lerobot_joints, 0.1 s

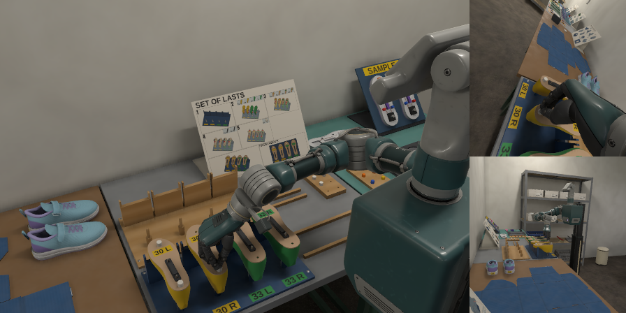R joints 72 14 -86 110 56 -62 30, 402 193 136, 0 1 -100, 38 92 1, 0, tips 16 43 124, 24 51 126, 7 51 125, -10 41 61, -21 40 55. Torso joints 715. Base. Camera -223 546 880, 71 -46 -53, -56 -83 -3
{"j1.pos": 72.5, "j2.pos": 14.0, "j3.pos": -85.9, "j4.pos": 109.6, "j5.pos": 55.9, "j6.pos": -62.2, "j7.pos": 30.3, "grip.pos": 0, "thumb_x.pos": 15.6, "thumb_y.pos": 43.3, "thumb_z.pos": 124.0, "index_x.pos": 23.7, "index_y.pos": 51.0, "index_z.pos": 125.7, "middle_x.pos": 6.7, "middle_y.pos": 51.5, "middle_z.pos": 125.4, "ring_x.pos": -9.7, "ring_y.pos": 40.9, "ring_z.pos": 60.9, "little_x.pos": -21.3, "little_y.pos": 39.9, "little_z.pos": 55.2, "t1.pos": 714.6, "forward.pos": 0.0, "left.pos": 0.0, "turn_left.pos": 0.0}

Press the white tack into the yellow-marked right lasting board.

{"j1.pos": 71.7, "j2.pos": 14.0, "j3.pos": -86.6, "j4.pos": 108.7, "j5.pos": 55.4, "j6.pos": -61.7, "j7.pos": 29.8, "grip.pos": 0, "thumb_x.pos": 15.6, "thumb_y.pos": 53.3, "thumb_z.pos": 120.5, "index_x.pos": 22.7, "index_y.pos": 45.9, "index_z.pos": 123.9, "middle_x.pos": 5.7, "middle_y.pos": 47.4, "middle_z.pos": 123.4, "ring_x.pos": -9.7, "ring_y.pos": 41.8, "ring_z.pos": 58.8, "little_x.pos": -21.3, "little_y.pos": 41.0, "little_z.pos": 53.6, "t1.pos": 713.8, "forward.pos": 0.1, "left.pos": 0.1, "turn_left.pos": 0.0}
